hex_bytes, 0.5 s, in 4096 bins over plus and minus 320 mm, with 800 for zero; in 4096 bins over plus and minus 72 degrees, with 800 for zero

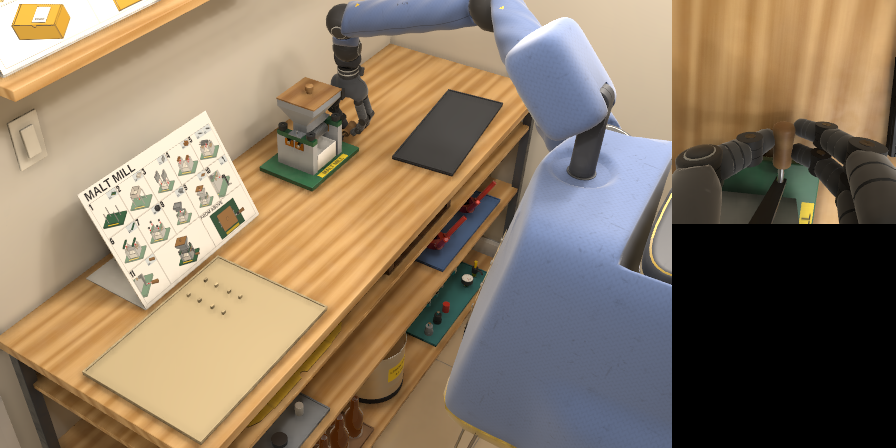R 52 1245 2014, 6 99 10, 86 0 -51, 16, tips 0 -20 175, 15 19 177, -15 18 177. Base. Camera 1297, 0 63 78, 100 -1 0

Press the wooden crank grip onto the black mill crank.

7E98098177FA72383AFCD800800800800800800800800800800800800
